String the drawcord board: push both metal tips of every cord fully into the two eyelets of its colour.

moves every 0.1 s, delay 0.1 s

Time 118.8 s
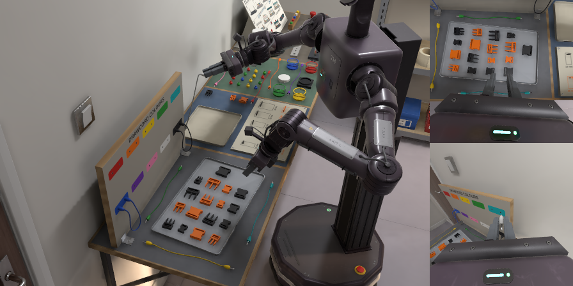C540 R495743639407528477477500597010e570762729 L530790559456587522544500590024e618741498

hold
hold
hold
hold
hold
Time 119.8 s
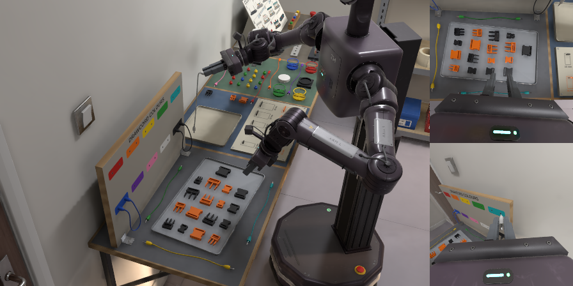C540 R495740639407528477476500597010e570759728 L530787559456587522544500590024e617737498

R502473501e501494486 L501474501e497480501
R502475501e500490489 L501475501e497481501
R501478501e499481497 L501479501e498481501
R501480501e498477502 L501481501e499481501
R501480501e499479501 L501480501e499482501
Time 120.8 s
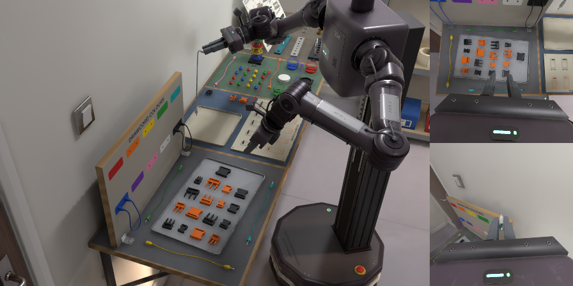C540 R495717639407528477476500597010e570741725 L530764559456587522544500590024e617715499

R501485501e498464514 L501485500e500482501
R502492501e498469515 L501492500e500489501
Re499488506
hold
R500499500
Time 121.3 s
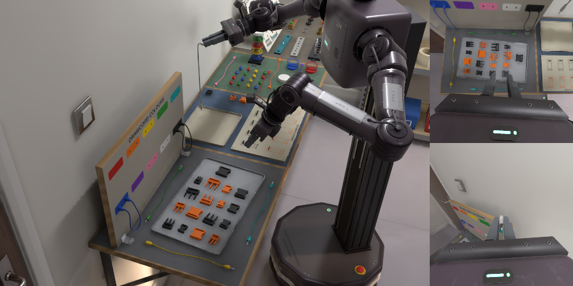C540 R496712639407528477476500597010e570731729 L530759559456587522544500590024e618710498

hold
L501499501
hold
B500501499
B500506494
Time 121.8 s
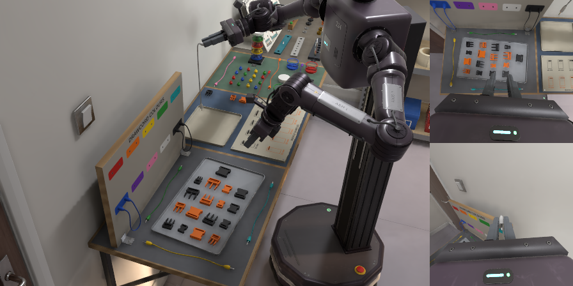C540 R495712639407528477477500597010e570731729 L530759559456587522544500590024e617710498

B500515486
B500525477
B500534468
B500542460
B500549454
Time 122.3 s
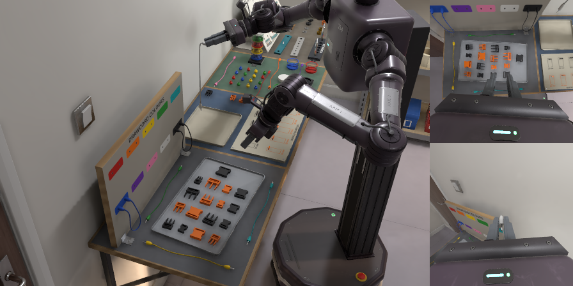C540 R499712639405528485485501599010e582731720 L527759556458587525552500586024e607710486

B501553449
B502556445
B502559443
B501560443
B501558445
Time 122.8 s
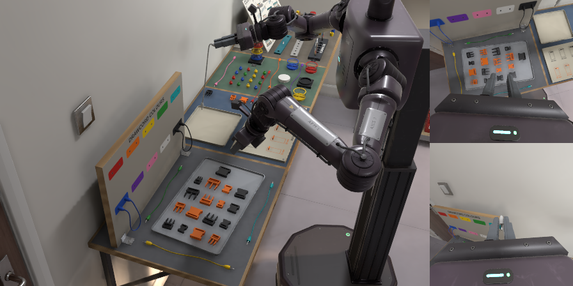C540 R507712637404528505505500600010e606731698 L517759550464587533568500573024e581710464

B501555447
B501550451
B501544457
B501537464
B500530471
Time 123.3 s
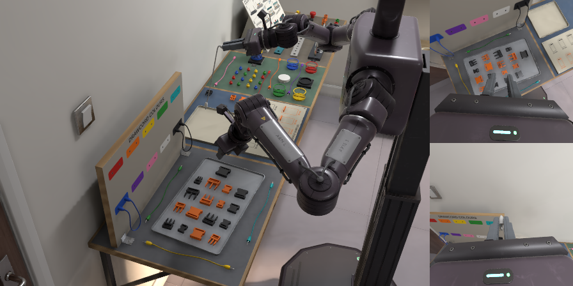C540 R513712632407528523524500597010e622731676 L508759545471587540580500559024e555710451

B500521480
B500511490
hold
hold
R502499502500500500500
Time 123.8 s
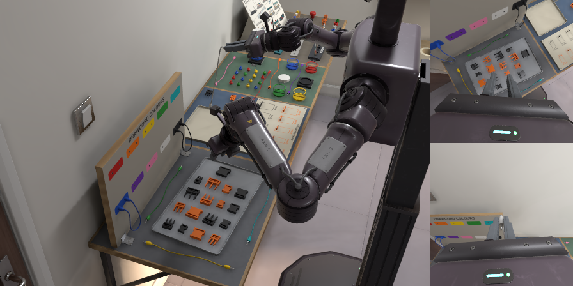C540 R515712631408528527529500596010e625731671 L505759544473587541583500555024e550710448

hold
hold
hold
hold
R502499501
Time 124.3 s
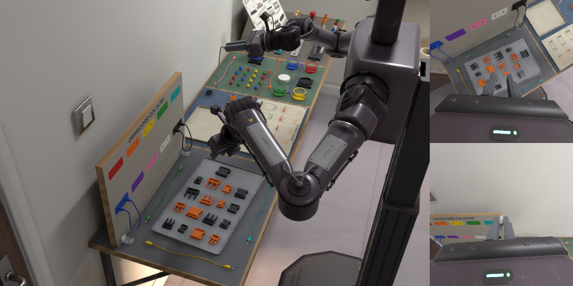C540 R515712631408528528529500596010e624731671 L505759544473587541583500555024e550710448

hold
hold
hold
hold
R498504500500496499500
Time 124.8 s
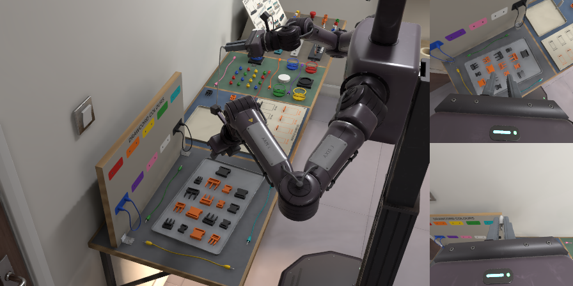C540 R515712631408528527529500596010e624731671 L505759544473587541583500555024e550710448

R494511500499492498500 L501500501500500500532
R488519500499486496500 L502505505500501500500
R483526501499481494500 L504512510501503501500
R481531501500478493500 L506522518501505501500
R481533500500477493500 L507531525502507501500
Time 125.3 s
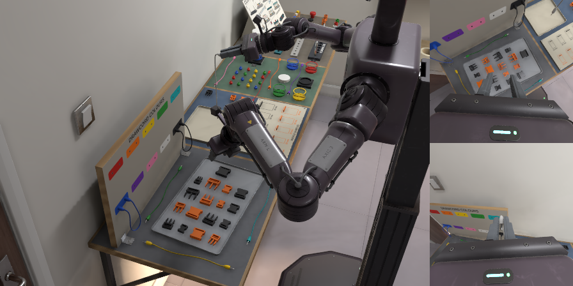C540 R508722632407535505505500600010e631726675 L506763547473586543585500553052e549714450

R481533501501477493500 L508536529502508501500
R483530501501479494500 L508538530502508501500
R489522500501484495500 L509538530502508501500
R494513499501490497500 L509538530503508502500
R499505499501495499500 L509538529503508502500
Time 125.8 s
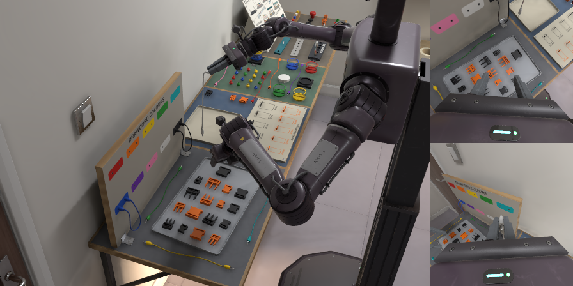C540 R499738632415546473469500595010e627726674 L510784564479585549592500539056e549728459

L509537529502508501500
R501499500500500500500 L509536528502508501500
L507533526502507501500
L506525519502505501500
L504515511502503501500
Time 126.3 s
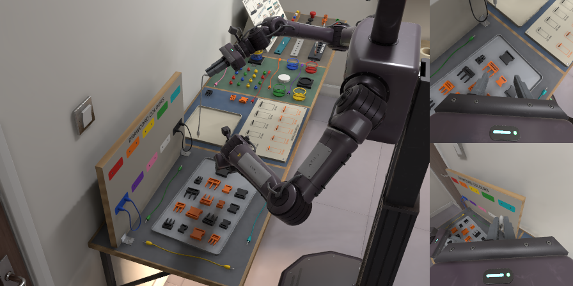C540 R499739632417547470467500594010e626726674 L514804579485582555597500525056e550738470

R502498498 L503507505501502500500
hold
L501499500
hold
hold
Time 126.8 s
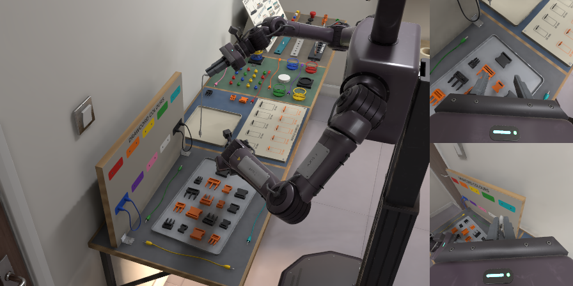C540 R499739632417546470467500594010e626726674 L515807582487582556597500523056e550739471

hold
hold
hold
L501499498
hold
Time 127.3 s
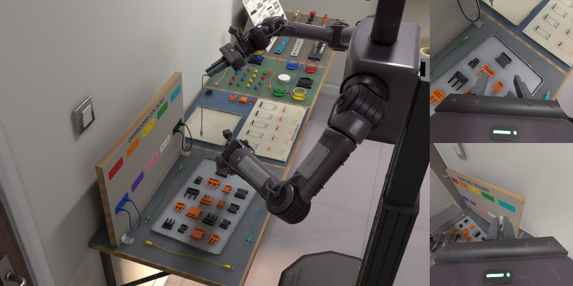C540 R499739632417546470467500594010e626726674 L515807582487582556597500523056e550739471

hold
hold
hold
hold
hold
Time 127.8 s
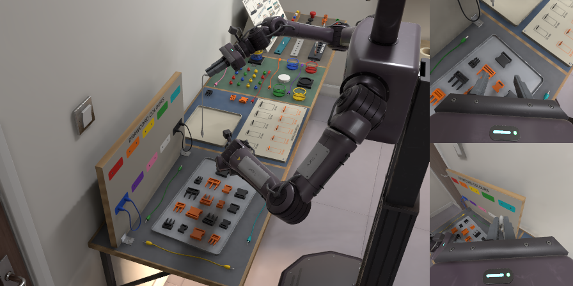C540 R499739632417546470467500594010e626726674 L515807581487582556597500523056e550739471

hold
R501504499
R502509499
R503517498500500499500
R504523498
R504526497501500499500
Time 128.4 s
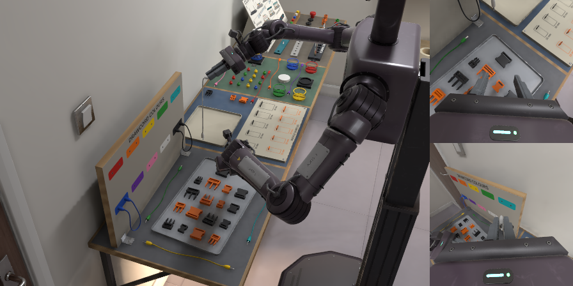C540 R499744632417547470467500594010e628728673 L515807581487582556597500523056e550739471

R505528497501500498500e503505497
R509529496e506504498
R514529494501500499500
R521529491501500498500
R526529489
